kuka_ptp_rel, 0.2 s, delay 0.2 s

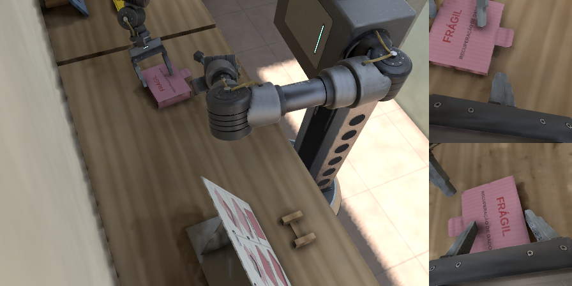R joints 97 38 -127 91 -29 36 -126, 523 -190 47, -19 62 -76, 98 18 -10, 88. L joints 90 3 -113 115 -36 -28 -71, 400 -109 44, 16 -56 -81, -98 -20 -5, 0. Torso joints 755. Base. Camera 690 766 1062, -22 -52 -82, -95 32 4

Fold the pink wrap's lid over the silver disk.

R: PTP_REL {A1 0.05, A2 0.02, A3 0.02, A4 0.12, A5 -0.02, A6 -0.08, A7 0.06}
R: GRIP(88.4)
L: PTP_REL {A1 -0.92, A2 -2.75, A3 0.90, A4 -4.19, A5 0.26, A6 1.50, A7 -0.11}
